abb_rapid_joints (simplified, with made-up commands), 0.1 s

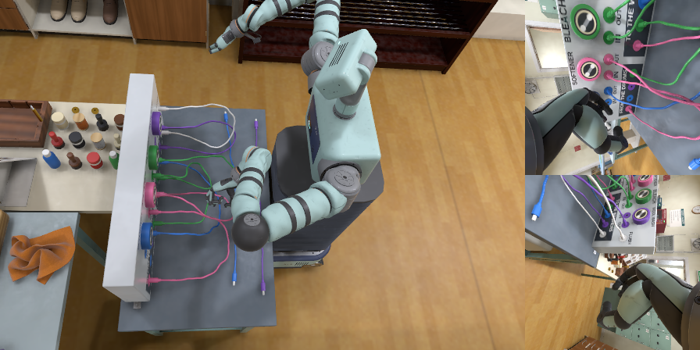R joints 110 124 -124 129 71 -28 -13, 405 -455 232, 45 -41 -79, 66 75 -1, 15, tips 14 20 91, 14 58 91, 5 37 62. L joints 101 55 -99 141 107 -141 142, 384 203 230, 6 67 -74, -100 8 0, 15, tips 14 -21 90, 14 -58 91, 6 -37 62. Torso joints 281. Base. Camera 413 628 1382, -13 -42 -90, -99 5 12
T_ROB_R: MoveAbsJ [110.3,124.4,-123.7,129.3,71.1,-28.1,-13.0], v10, fine, tool0;
T_ROB_R: g_MoveTo 14.5;
T_ROB_R: Set_thumb [14.1,20.3,90.7];
T_ROB_R: Set_index [14.1,58.2,91.4];
T_ROB_R: Set_middle [5.2,36.7,62.0];
T_ROB_L: MoveAbsJ [100.9,55.0,-99.0,140.5,107.2,-141.0,141.9], v10, fine, tool0;
T_ROB_L: g_MoveTo 14.6;
T_ROB_L: Set_thumb [14.2,-20.5,90.3];
T_ROB_L: Set_index [14.1,-58.4,91.4];
T_ROB_L: Set_middle [5.6,-37.1,62.1];
Set_torso [281.2];
Set_base [0.0,0.0,0.0];

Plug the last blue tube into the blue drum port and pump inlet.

T_ROB_R: MoveAbsJ [110.6,124.5,-123.6,130.0,70.5,-28.9,-11.7], v300, fine, tool0;
T_ROB_R: g_MoveTo 14.3;
T_ROB_R: Set_thumb [14.1,20.3,91.0];
T_ROB_R: Set_index [14.0,58.3,91.4];
T_ROB_R: Set_middle [5.2,36.7,62.1];
T_ROB_L: MoveAbsJ [100.4,55.9,-98.9,141.0,106.5,-140.8,141.6], v300, fine, tool0;
T_ROB_L: g_MoveTo 15.2;
T_ROB_L: Set_thumb [14.0,-20.8,90.9];
T_ROB_L: Set_index [13.6,-58.9,91.3];
T_ROB_L: Set_middle [5.7,-37.1,62.2];
Set_base [-1.0,44.7,-0.1];
